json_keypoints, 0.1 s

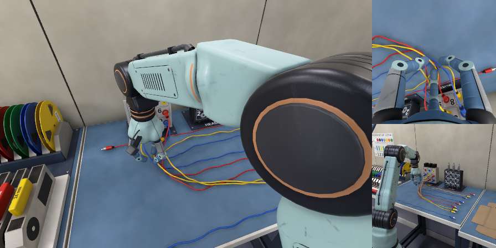R 465 167 73, 0 -1 -100, 84 54 -1, 26, tips 0 -21 146, 18 10 146, -18 10 147. Base. Head -18 38. Camera 76 183 488, 75 -24 -62, -31 -95 0
{"arm": {"points": [465.2, 167.4, 193.1, 445.4, 154.5, 73.2, 484.1, 179.0, 72.9], "thumb": [0.0, -21.1, 146.3], "index": [17.8, 10.3, 146.1], "middle": [-18.3, 10.4, 146.6]}, "base": [0.0, 0.0, 0.000], "head": [-0.314, 0.664]}

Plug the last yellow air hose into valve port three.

{"arm": {"points": [466.5, 165.4, 191.1, 446.9, 151.8, 71.3, 485.3, 177.6, 71.0], "thumb": [0.0, -21.3, 146.3], "index": [18.3, 10.5, 146.2], "middle": [-18.3, 10.6, 146.7]}}
